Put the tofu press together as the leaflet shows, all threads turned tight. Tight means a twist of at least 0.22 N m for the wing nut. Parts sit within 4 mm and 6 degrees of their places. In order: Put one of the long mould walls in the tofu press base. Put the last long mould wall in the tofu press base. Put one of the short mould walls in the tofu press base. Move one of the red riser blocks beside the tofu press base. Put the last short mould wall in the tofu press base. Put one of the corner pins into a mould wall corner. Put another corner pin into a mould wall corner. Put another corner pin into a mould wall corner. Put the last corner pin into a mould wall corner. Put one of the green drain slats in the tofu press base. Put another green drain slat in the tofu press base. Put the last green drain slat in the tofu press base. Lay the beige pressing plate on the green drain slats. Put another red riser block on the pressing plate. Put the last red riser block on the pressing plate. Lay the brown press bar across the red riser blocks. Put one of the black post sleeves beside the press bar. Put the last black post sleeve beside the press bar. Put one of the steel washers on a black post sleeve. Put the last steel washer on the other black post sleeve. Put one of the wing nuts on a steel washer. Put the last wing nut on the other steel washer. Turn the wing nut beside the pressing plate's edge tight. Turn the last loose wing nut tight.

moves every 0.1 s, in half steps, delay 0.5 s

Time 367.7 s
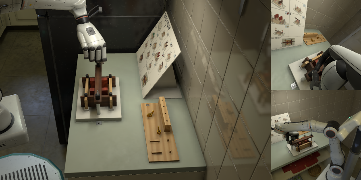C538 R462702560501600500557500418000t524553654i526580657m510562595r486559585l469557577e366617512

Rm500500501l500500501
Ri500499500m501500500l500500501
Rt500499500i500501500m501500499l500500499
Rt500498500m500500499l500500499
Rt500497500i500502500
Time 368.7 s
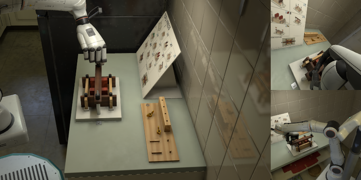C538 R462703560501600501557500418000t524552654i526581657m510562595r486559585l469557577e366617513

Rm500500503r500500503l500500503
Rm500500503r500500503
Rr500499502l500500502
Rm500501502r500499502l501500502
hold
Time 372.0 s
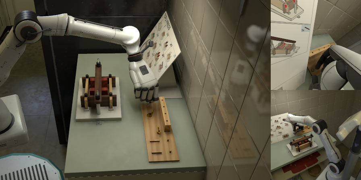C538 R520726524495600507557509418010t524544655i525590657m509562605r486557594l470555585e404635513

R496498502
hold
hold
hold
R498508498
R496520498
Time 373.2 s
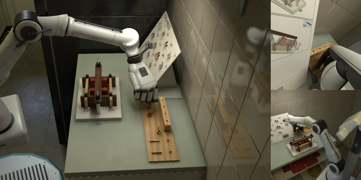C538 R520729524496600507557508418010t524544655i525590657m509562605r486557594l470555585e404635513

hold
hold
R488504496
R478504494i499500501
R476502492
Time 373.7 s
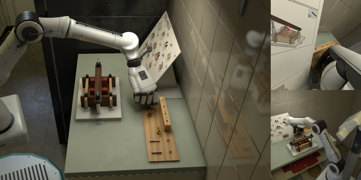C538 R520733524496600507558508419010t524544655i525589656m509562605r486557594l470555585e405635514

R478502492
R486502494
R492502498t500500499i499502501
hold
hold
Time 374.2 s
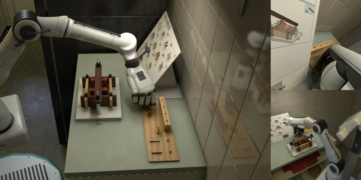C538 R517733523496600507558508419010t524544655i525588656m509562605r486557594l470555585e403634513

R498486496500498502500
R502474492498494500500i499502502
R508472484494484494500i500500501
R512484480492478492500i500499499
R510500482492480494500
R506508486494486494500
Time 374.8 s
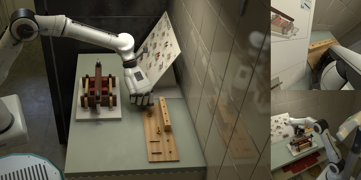C538 R515733522496600507558508419010t524544654i525589656m509562605r486557594l470555585e401632513

hold
R500500498
hold
hold
R506506500500506500500
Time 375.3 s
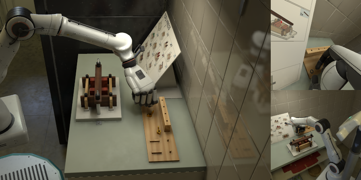C538 R518730518499600501570501428010t524544654i525589656m509562605r486557594l470555585e398630511

R512514502500510500500t501502499i501498499m500500499r500500499l500500499
R510520502t500501500i500499500m499500500r499500500
R502518500t500502500i500498500m500500499r500500499
R498510500t500503499i500497499m500500496r500500496l501501497
Rt501504499i501497499m500500495l501501496
Rt500499501i499501501m500500502r500500502l500500501
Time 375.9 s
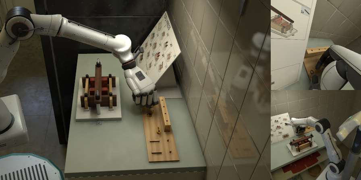C538 R519731518501600500569500428010t524544654i525589656m509562605r486557594l470555585e399630511

Ri499503502m500500503r500500503
Ri499504503m500500503r500500503
R498504498t500497501i499504503m500500502
R498506498t500502501i500500502
Rt500505501i500497502
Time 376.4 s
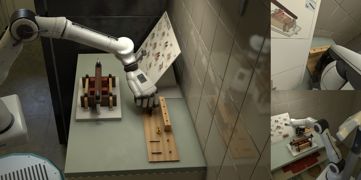C538 R521734518501600500567499426005t524548653i526585655m509562601r486557590l470556582e401632512

Ri500497501
Rt500504500i500496501
Rt500503500i500496501
Rt500503500i500496501
Rt500499500i500500501
Rt500500499i500499500m500501499r500500499
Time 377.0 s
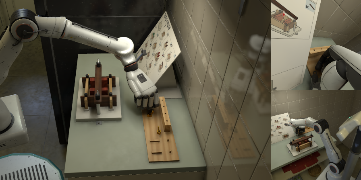C538 R521734518501600500567499426004t524548655i525585656m509561605r486557594l469555584e401632512

Rt501503498i501497499m500500496r500500496l501501497
Rm500499495l501501496
Rm500500495r500500496
Rm500500495r500500496l501501496
Rm500500496r500500496
Rm500500496r500501496l501501497
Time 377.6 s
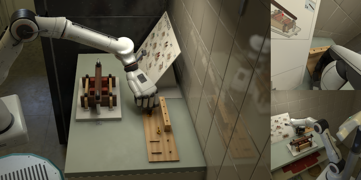C538 R521734518501600500567499426000t524551654i526581656m509562605r486557593l469555584e401632512

Rm500500496r500501496l500501497
R496504500m500500496r499501496l500501497
R494494500m500500496r499501496l500501497
R490480500
R474464492504502498500t500504498i500496498m500502498r500502498l500501498
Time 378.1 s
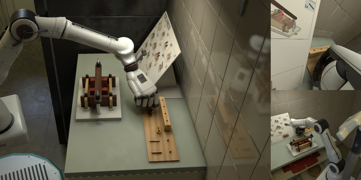C538 R521734518501600500567499426000t525551654i526581656m509561597r486557586l470557578e401632512

R454452482506504494500t500503499i500497499r500502499l500500499
R432442474508504492500t500502499i500498499m500501502r500501501l501499501
R420434470508504490500m500500504r500500503l501499503
R412430467508506490500i500497499l501499503
R412432469508506490500t500503499
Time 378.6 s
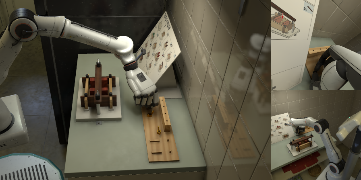C538 R520732518501600500567500426000t525551654i526581656m509562591r486559581l469559574e400632512

R412432469508506490500i501496498m500500499r500500499l500500499
R412432467508506492500t501504499m500500498r499501498
R412430467510506492500m500501497r499501497l500501498
R414432467508506492500t501505498i501496498m500501497l500501498
R414438467508506490500t500505498r500501498
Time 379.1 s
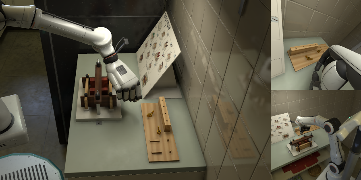C538 R501715511511599508564499423000t524551654i526581657m509563594r486560583l470558576e377619504

R420450472508506492500
R444486480504504496500
R472520490502502500500
R494526496
Rt500503499i500497499
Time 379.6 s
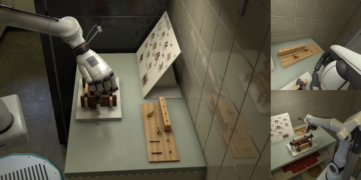C538 R478696502523596515559499420000t525551655i526581656m509564590r485560581l469559573e344614495

R500500500t500504498i500496498m500499501r500500501l501500501
Rt500502499i500498499m500499503r500499502l501499502
Rm500499504r500499503l501499503
Rm500499504r500499503l501499503
R502500500m500500503r500499503
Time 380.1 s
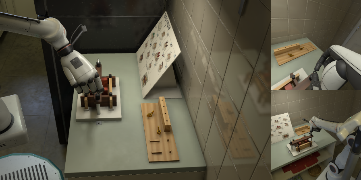C538 R468696499527595518557499418000t524551655i526581656m509564590r486561580l469559573e328617493

R502500498
hold
hold
R500500500
Rm500500501r500500501l501499501
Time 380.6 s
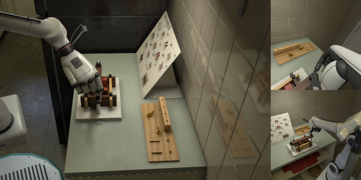C538 R468696499526595518557500418000t524551655i526581657m509562595r486559584l469558576e328617493

R500502500
R500506502498502498500
R500508502
R500508500
R500506500
R500504500
hold
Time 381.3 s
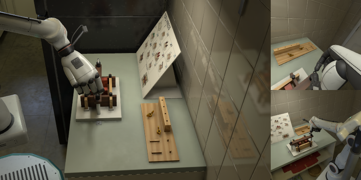C538 R468696499526595518557499418000t524551655i526581657m509563596r486559586l470557578e328617493

R500500500
R502500500498500500500
R502502502498500502500
R502500502498500502500
hold
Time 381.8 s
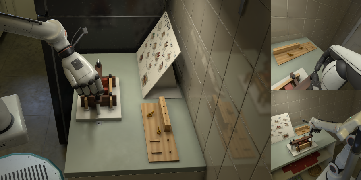C538 R468698499527595517557498418000t524551655i526581657m509563596r486559586l470557578e329617493

hold
R500500500
hold
R500500500498500506500
R502500500492500514500
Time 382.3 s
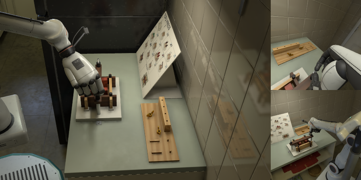C538 R469698499526595516557498418000t524551655i526581657m509563596r486559586l470557578e330617493

R502502502490500514500
hold
R500500500i501496498
Ri501497498r500500499
hold
R500500500496500506500
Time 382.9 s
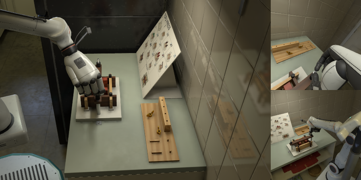C538 R469698499520597512557498418000t524551655i526581657m509563596r486559586l470557578e333616493

R502502502490500516500i500497499
R506508504486500522500
R504512502484500522500
R502512502488500516500t500503499
R502512500m500500499l500501499
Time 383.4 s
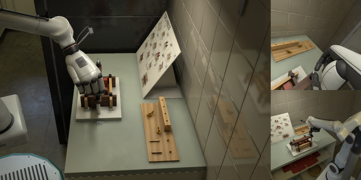C538 R468699499518598510557498418000t524551655i526581656m509563596r486559585l470557578e335616493

R500510498500500502500r499501499
R498508498t501503498m500500498r499501498l500501498
R498504500t501504498i500497499
Rm500500498r500500498
R500500500l501500499
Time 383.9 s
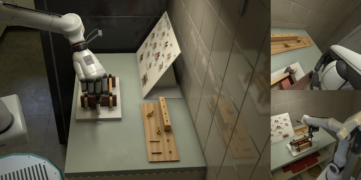C538 R469702499502600499557498418000t524552655i526580656m509563596r486559585l470557577e347614496

Ri501496498r500501499
Rm500501499r500501499
Rt500502499i500498499m500500499
Rt500501500i499500500m500500501r500499500l500500501
Rt500499500i500501500m500499501
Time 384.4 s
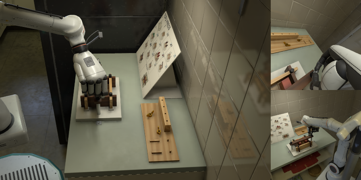C538 R468703499502600499557498418000t524552655i526581657m510563593r486559583l469558575e348614496

Rt500498500i500502500
Rt500497500i500503500
Rt500494500i499506500m500500503r500499503l500500502
Ri499506500m500499508r500500505l501498504
Rm499500509r500500505l501498504
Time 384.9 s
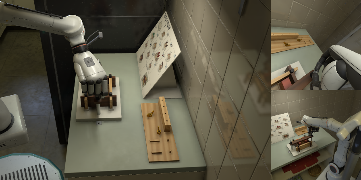C538 R468703499502600499557498418000t524552655i526581657m510563593r486559583l469558575e348614496

Rm499500507r500501505l501499505
Rr500500503l501499504
Rm500500503r500500503
Rr500499502l500500502
Rr500499502
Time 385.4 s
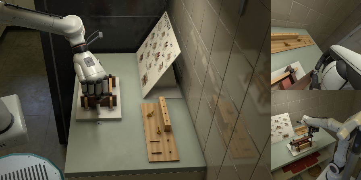C538 R468703499502600499557498418007t524546655i525588657m510561599r486559587l469557579e348614496

Rr500499502
hold
R500490498
R500476498l501500500
R498466500
R498466500
R500474500
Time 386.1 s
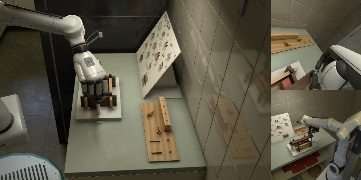C538 R468703499502600499557498418009t524545655i525589657m509561605r486558593l469556584e348614496

hold
R500496500
hold
hold
Rt500499502i499502503
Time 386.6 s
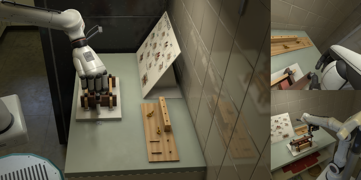C538 R468696499502600499557498418009t524545655i525589657m509561605r486557593l470556584e346614496

Rt500490511i497514514
Rt500471521i496535521
Rt499453519i496548515
Rt499457509i500539504
Rt498470499i502520498
Rt499486497i502507498
hold
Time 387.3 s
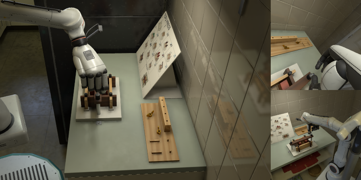C538 R468695499502600499557498418014t524542659i523594663m509561605r486557593l470556584e346614496

hold
hold
hold
hold
hold
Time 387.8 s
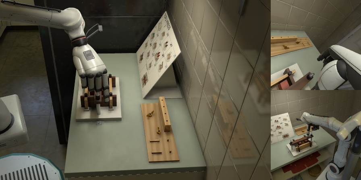C538 R468695499502600499557498418097t522486676i522647677m509562605r486557593l470556584e346614496

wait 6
R520504494500494500500t499509502i499490502
R542508488500488500500t499515502i499484502
R566512484500482500500t500516501i500484501
R584514481500476500500t500511500i500489500
R594516479500474500500t500509500i500489500
R594518477500472498500t500511500i500488500
R596518475502470496500t500511500i500489500
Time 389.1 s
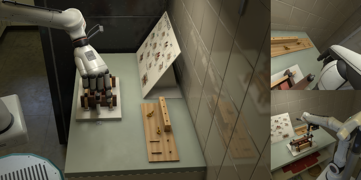C538 R472696498502600499559498420091t521489676i521642678m509562605r486557593l470556584e347614496

R594518473502468496500t500509500i500489500
R590518469500466496500t500509500i500488500
R584520469500466496500t500509500i500488500
R576520466502466496500t500509500i500487500
R568520466502466496500t500510500i500487500
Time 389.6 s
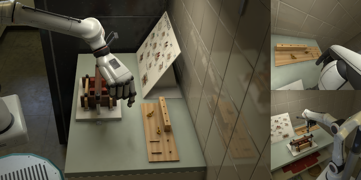C538 R495701493500600499577499436059t521510677i521619678m509562605r486557593l470556584e364615499

R560520466500466496500t500510500i500487500
R552520466500466496500t500511500i501487500
R544520464502466496500t500512500i500493500
R538520464502464496500t500512500i500495500
R530518466502466496500
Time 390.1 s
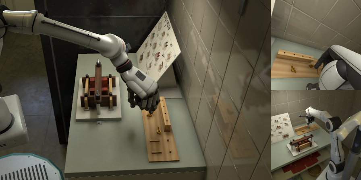C538 R518707485499600500593501463035t521524677i521601678m509561605r486557593l470556584e383621496

R524516470502470496500t500503499i501494499m500500499r500500499l500500499
R516512476502476498500t500502499i500499499m500501500r500500501l500499500
R508508484502484498500t500504500r500500501
R504502492m500500501l500500501
R500498498500498498500
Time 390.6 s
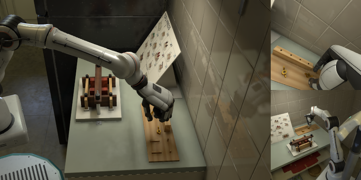C538 R532713475500600499600500498009t522543677i522586679m509562605r486557593l470556584e399630488

hold
hold
hold
R496500500
R496508500
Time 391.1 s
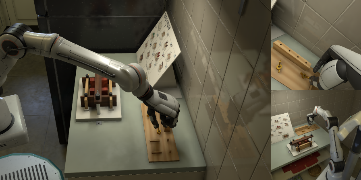C538 R535716471501600500599499511004t522547677i522584678m509562606r486557594l470555585e403633485

R498516500
R498520500
R498520500
hold
R496502500
hold
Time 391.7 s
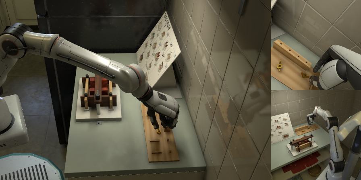C538 R535717471501600500599499512004t522548677i522584678m509562606r486557594l469555585e403633485

hold
hold
hold
R496496502
R496494502
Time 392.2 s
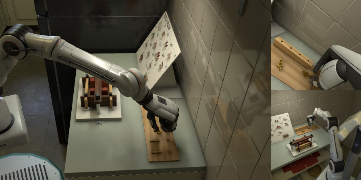C538 R535721471501600500599499512004t522548677i522584678m509562606r486557594l469555585e404634484

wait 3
R498514502
R498528502500498500500
R498532502
R498520500500500500500
R496510500
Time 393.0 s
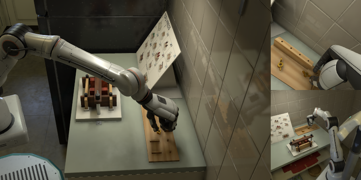C538 R535721471501600500599499512004t522548677i522584678m509562606r486557594l469555585e403633484

hold
R498498500
Rt499503500i500499501
Rt499506500i500497501
Ri501496500
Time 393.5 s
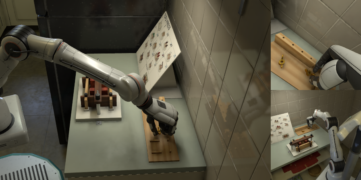C538 R535727472500600500599500512004t522548677i522584678m509562606r486557594l469555585e405635484

Rt500506500i501494500
Rt500505500i500494500
Rt500505500i500494500
Rt501503498i501496498r500500499
Rt501510496i502489496m500500496r500500497l501500497
Rt502517493i503484493m500499495r500500496l501501496
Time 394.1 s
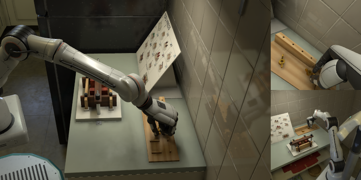C538 R535727471500600500599500512000t521553677i523582679m509562606r486557594l469555585e405635484

Rt502519493i503482493r500500496
Rm500500495r500500496l501501496
R498492500m500500495r500500496
R496474502m500500496r500500496l501501497
R492454508m500500496r500501496l500501497
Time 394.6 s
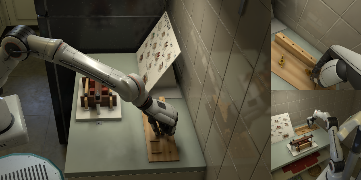C538 R535727471500600500599500512000t521556676i523577678m509562605r486557593l470555584e405635484

R474444530500498500500m500500496r499501496l500501497
R456442552
R442448570500496500500m500501496r499501496l500501497
R436458578
R432464580500496502500
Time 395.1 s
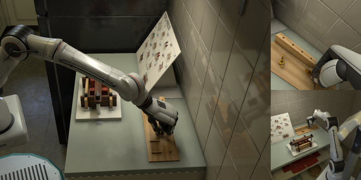C538 R535725472500600500599500512000t521557676i523577678m509561597r486557587l470557578e404634484

R432464582500496502500m500501498r500502499l500501499
R434464580500496502500
R434466580500496504500
R434466580502496504500
R432466580502496502500
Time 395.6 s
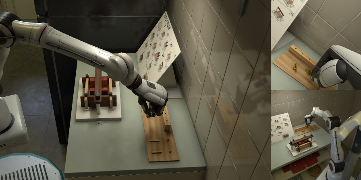C538 R523712486501600500599499514000t521557676i523577678m509563591r486559581l469559573e390624491

R432464580500496502500
R434464580500496502500
R436466580502496502500
R434466580502494502500
R434466578
